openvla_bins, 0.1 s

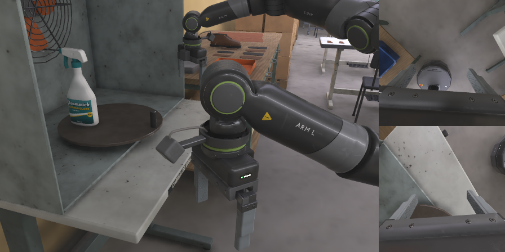R 7 -184 1205, -2 87 50, 67 38 -64, 105. L 48 141 498, 0 91 41, -45 -37 81, 110. Camera 465, 0 -91 -41

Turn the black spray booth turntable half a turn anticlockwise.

122 130 121 133 115 123 151 128 128 128 128 128 128 255
